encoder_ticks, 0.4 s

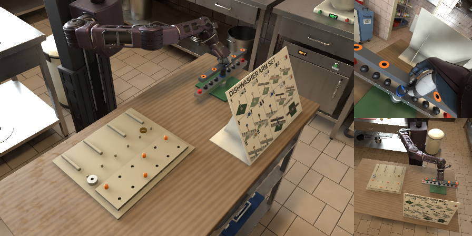R joints 96 -12 -100 65 60 -72 102, 567 206 133, 8 21 -97, 98 -21 3, 26, tips 13 20 105, 20 58 105, 5 58 105, -9 36 47, -18 35 42. Torso joints 674. Base. Camera 987 -953 913, -36 64 -68, 86 51 1
3141,1906,907,2784,2727,1224,3205,26,13,20,105,20,58,105,5,58,105,-9,36,47,-18,35,42,674,0,0,2048

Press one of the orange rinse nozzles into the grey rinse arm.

3140,1906,907,2784,2727,1224,3206,37,12,15,105,20,65,106,5,64,105,-9,34,54,-18,33,46,674,0,0,2048
